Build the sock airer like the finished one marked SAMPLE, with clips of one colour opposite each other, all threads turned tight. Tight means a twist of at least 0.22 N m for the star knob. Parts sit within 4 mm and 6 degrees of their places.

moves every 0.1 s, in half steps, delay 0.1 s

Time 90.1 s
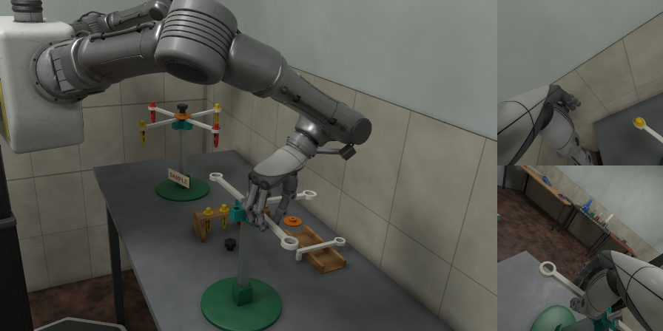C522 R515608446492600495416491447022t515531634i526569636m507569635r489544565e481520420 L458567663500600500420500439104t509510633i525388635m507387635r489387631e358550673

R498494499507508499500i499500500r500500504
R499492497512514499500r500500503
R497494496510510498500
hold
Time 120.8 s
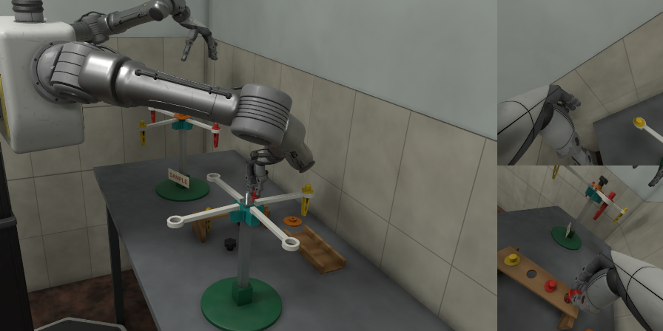C522 R512642556500600500455500589005t516538634i526559636m507560635r489544570e508556459 L458567664500600500420500439104t509510633i525388635m507387635r489387631e358550673

R479384464499472502500t501512496i498493497r500500497
R470394442499452502500t501512496r500500497
R461408422497436501500t501512496r500500497
R456414411496426503500t500511496r500501497
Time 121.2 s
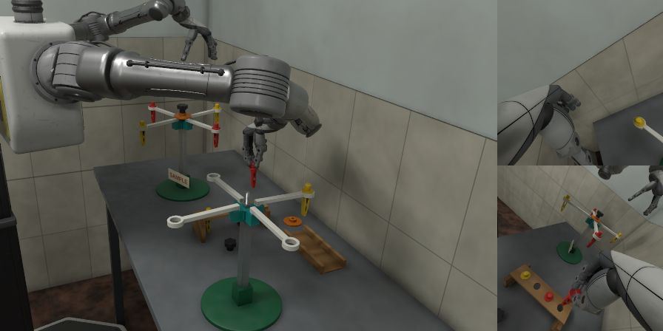C522 R508617548500600500438500578004t517539634i526559635m506559635r489543566e506543452 L458567664500600500420500439104t509510633i525388635m507387635r489387631e358550673

R452416409496424503500t500511496r500501497
R450418408496422503500t500511496
R453416407496422503500t500511496r500501498
R453418407495422502500t500511496
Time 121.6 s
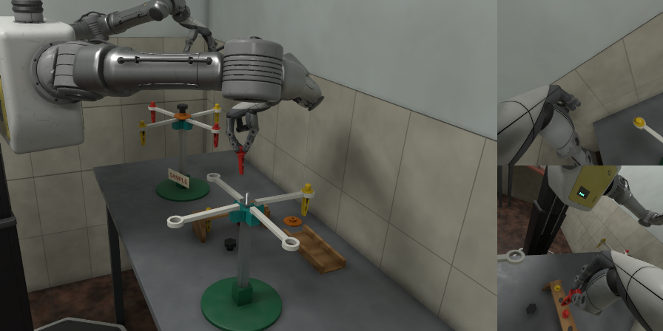C522 R499599529501600500406501534004t517539633i526559635m506559635r489544562e502534444 L458567664500600500420500439104t509510633i525388635m507387635r489387631e358550673

R452418409496424500500t500511496r500501499
R456428415496428500500t500511496r500502499
R459440423495436502500t500511496e483470483
R467470438495448502500t500511497
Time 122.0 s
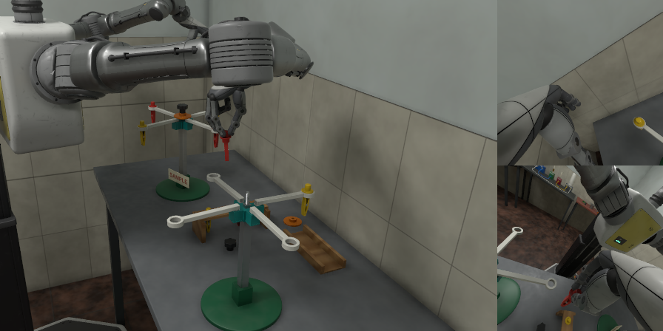C522 R489583510503600499402502479004t517539633i526559635m506559635r489546561e497526437 L458567664500600500420500439104t509510633i525388635m507387635r489387631e358550673

R477502456496460500500t499511497
R486528474497476501500t499511497
R493540488499490502500t499511496
R496530494t499511496
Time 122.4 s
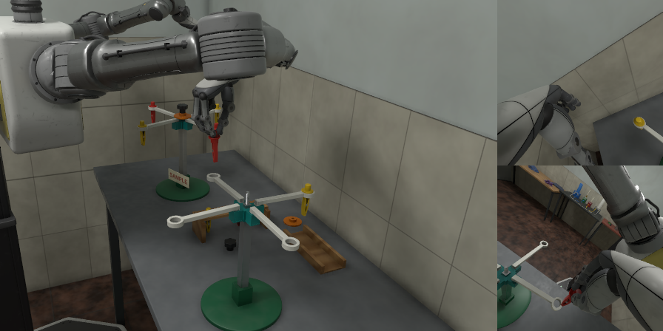C522 R484581500503600498413502451004t517539634i526559635m506559635r489547560e494524434 L458567664500600500420500439104t509510633i525388635m507387635r489387631e358550673

R496512498t499511496
Rt499511496
Rt499511496
Rt499511496
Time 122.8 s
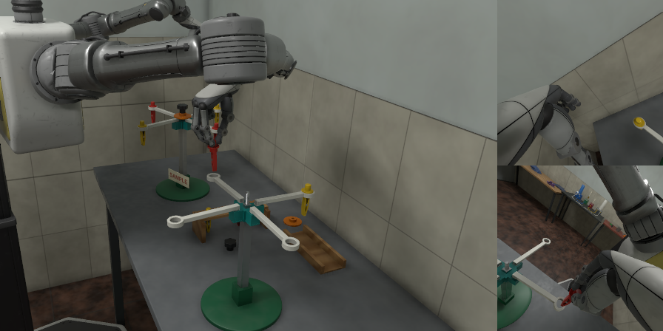C522 R484586499502600498414501450004t517539633i526559635m506559635r489547560e494526434 L458567664500600500420500439104t509510633i525388635m507387635r489387631e358550673

R498498499t499511496
R498498499498498499500t499511497
R496498498495492502500t499511497
R496500498492486503500t498511497
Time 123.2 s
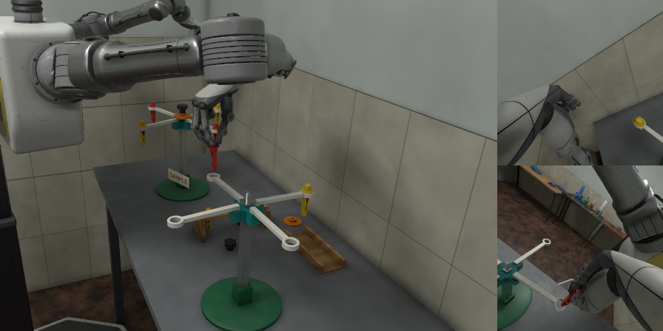C522 R484586499502600496415500448004t517539634i526559635m506559635r489547560e495526435 L458567664500600500420500439104t509510633i525388635m507387635r489387631e358550673

R498508499495488502500t498511496
R498516499497494501500t498511496
R498526499t498511496
R499534497t498511496
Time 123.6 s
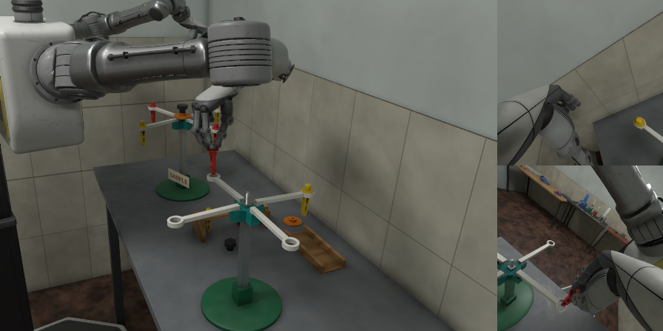C522 R484588499501600494418497443004t517539633i526559635m506559635r489547560e497527437 L458567664500600500420500439104t509510633i525388635m507387635r489387631e358550673

R499544497501500503500t498511496
R501550498t498511496
R501548498500500504500t498511497
R499540497502500505500t498509497i499494498m500495498
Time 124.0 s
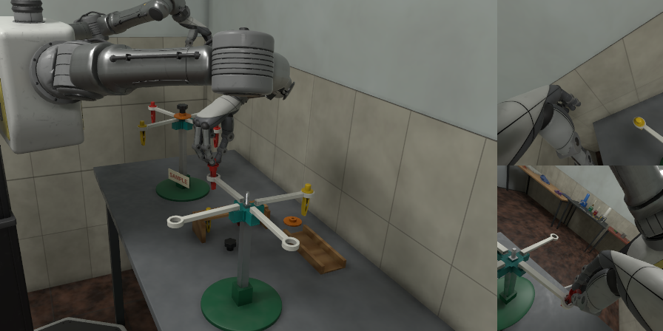C522 R484599498499600494418495443004t517539633i526559635m506559635r489547560e498531438 L458567664500600500420500439104t509510633i525388635m507387635r489387631e358550673

R497526496t499504499i499498499m500498499
R496510498t500500499i500501500m500501500
R496502500500500500500t500499500
Ri500501500m500501500
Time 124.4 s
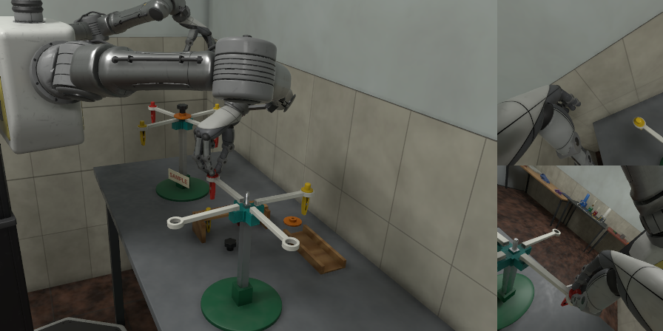C522 R484604498497600494418494443006t516538633i526560635m506560635r489547560e499534439 L458567663500600500420500439104t509510633i525388635m507387635r489387631e358550673

Rt500499500i500501500m500501500
Rt500498500i500502500m500502500
Rt499494500i500508500m500508500r500499502
Rt499494500i500509500m500509500r500497506
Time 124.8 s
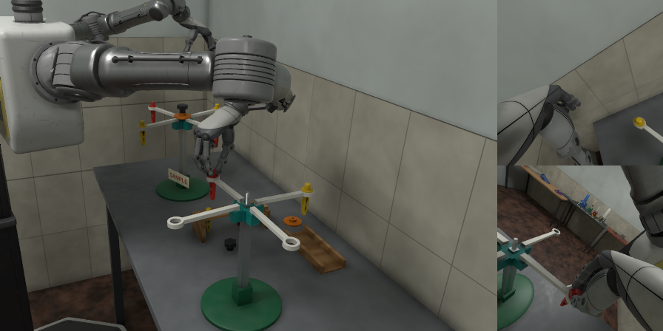C522 R484604498497600494418494443013t516534634i526564635m506564635r489547561e499534439 L458567664500600500420500439104t509510633i525388635m507387635r489387631e358550673

R498498499r500497507
R498496499t500499500i500502500m501502500r500498507
R499478502t500499501i500502500m501502500r500499505
R498456504500502500500
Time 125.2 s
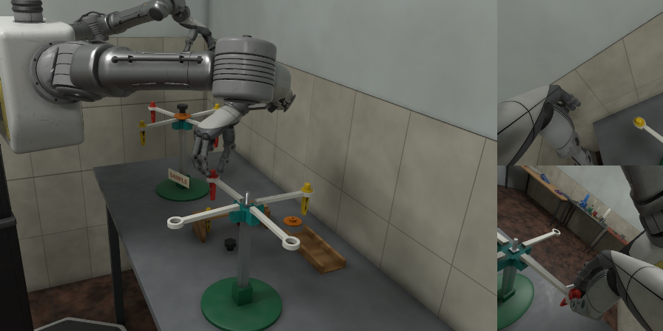C522 R484603498497600494418494443023t515531634i526570635m507570635r489543569e499534439 L458567664500600500420500439104t509510633i525388635m507387635r489387631e358550673

R498452514500506500500r500500502e501480507
R494466526500512500500
R493500543501520498500
R491536557503526499500
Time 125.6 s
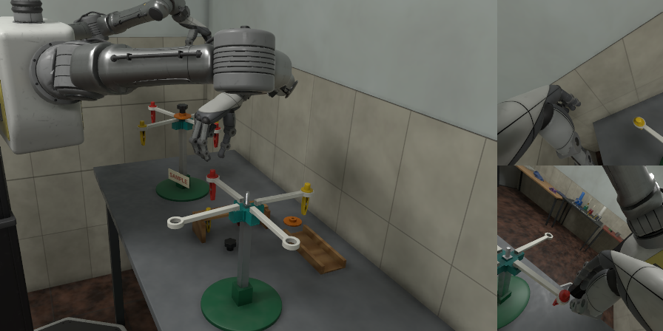C522 R484595502497600495414494449026t515530634i526572635m507572635r489543571e499531440 L458567664500600500420500439104t509510633i525388635m507387635r489387631e358550673

R488564567503532499500
R488582574504536497500
R486590577504538495500
R483592578504540495500
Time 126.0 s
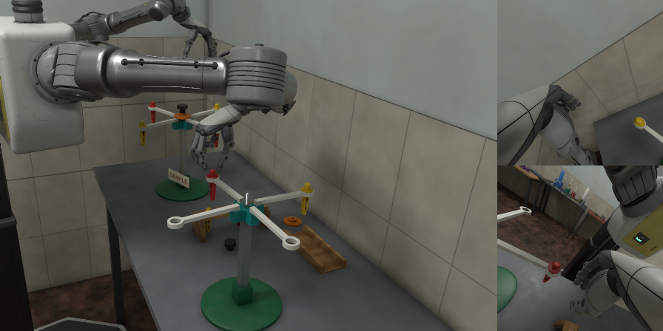C522 R482613520497600497403497474026t515530634i526572635m507572635r489543571e506541451 L458567664500600500420500439104t509510633i525388635m507387635r489387631e358550673

R484594576504538495500
R483598574504536495500
R486596558505528498500e509556542
R491594542505520498500e504554533
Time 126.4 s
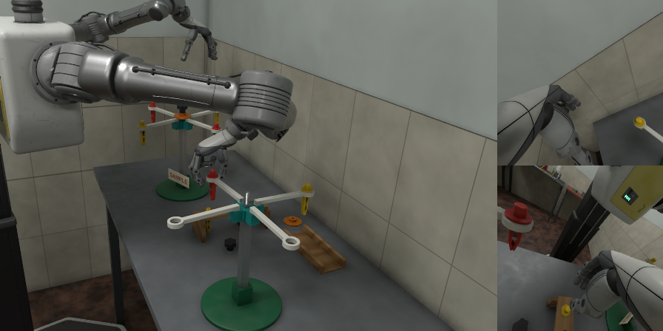C522 R479631534499600498400499498026t515530634i526572635m507572635r489543571e508552459 L458567664500600500420500439104t509510633i525388635m507387635r489387631e358550673

R493578523504512497500
R496556509
R497530501
R496512498501502498500
